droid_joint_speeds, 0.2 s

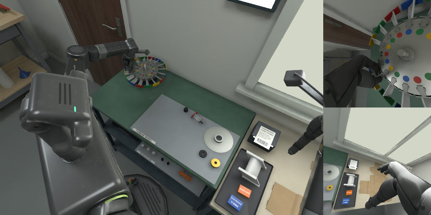R joints 120 45 -71 79 -98 102 -148, 501 -285 541, 0 0 -100, 100 0 0, 96, tips 15 -12 123, 21 106 124, 4 106 125, -13 107 122, -28 104 102. L joints 72 76 -86 70 67 -79 61, 374 645 83, -35 -19 -92, -33 -89 31, 1, tips 16 -38 125, 25 -53 126, 7 -55 125, -10 -42 56, -22 -42 51. Torso joints 342. Base. Camera 101 -289 943, 29 52 -80, 87 -50 -1

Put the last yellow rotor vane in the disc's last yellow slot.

[0.00, 0.00, 0.00, 0.00, 0.00, 0.00, 0.00, 0.00, 0.000, 0.000, 0.000, 0.000, 0.000, 0.000, 0.000, 0.000, 0.000, 0.000, 0.000, 0.000, 0.000, 0.000, 0.000, -0.03, 0.00, 0.00, -0.02, 0.04, 0.06, -0.05, 1.00, -0.013, 0.060, 0.022, 0.007, -0.032, 0.010, 0.004, -0.026, 0.012, 0.000, 0.000, 0.000, 0.000, 0.000, 0.000, 0.000, 0.000, 0.000, 0.00]
